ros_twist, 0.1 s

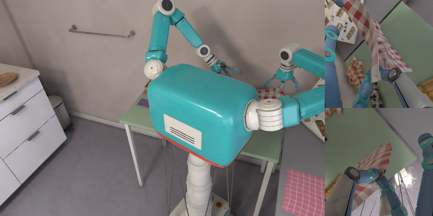R 437 -195 344, 15 4 -99, -95 -28 -16, 0, tips 0 -8 121, 75 0 122, 0 3 119, -75 0 122. L 363 53 347, 22 -66 -72, -96 -29 -3, 0, tips 0 -5 120, 75 0 122, 0 -9 126, -75 0 121. Base. Camera -696 -468 1095, 55 55 -62, 65 -75 -9

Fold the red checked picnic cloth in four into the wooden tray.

right_twist: {linear: {x: -0.105, y: -0.039, z: -0.037}, angular: {x: -0.03, y: 0.09, z: 0.04}}
right_gripper: {position: 0.000}
right_thumb: {thumb_x: 0.000, thumb_y: 0.000, thumb_z: 0.000}
right_index: {index_x: 0.000, index_y: 0.000, index_z: 0.000}
right_middle: {middle_x: 0.000, middle_y: 0.000, middle_z: 0.000}
right_ring: {ring_x: 0.000, ring_y: 0.000, ring_z: 0.000}
left_twist: {linear: {x: -0.112, y: -0.022, z: -0.037}, angular: {x: 0.05, y: -0.10, z: 0.00}}
left_gripper: {position: 0.000}
left_thumb: {thumb_x: 0.000, thumb_y: 0.000, thumb_z: 0.000}
left_index: {index_x: 0.000, index_y: 0.000, index_z: 0.000}
left_middle: {middle_x: 0.000, middle_y: 0.000, middle_z: 0.000}
left_ring: {ring_x: 0.000, ring_y: 0.000, ring_z: 0.000}
cmd_vel: {linear: {x: 0.000, y: 0.000}, angular: {z: 0.00}}
